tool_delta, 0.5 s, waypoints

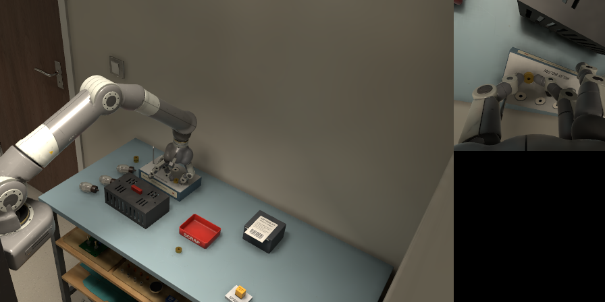R -96 1195 1454, -7 100 2, -95 -7 30, 18, tips 0 -23 175, 30 98 176, 0 19 177, -30 95 176. Base. Camera 1272, 5 58 81, 100 -9 0

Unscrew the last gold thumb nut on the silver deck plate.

R500500500500497549505t500497500i500500500m500503500r500500500 B500500500
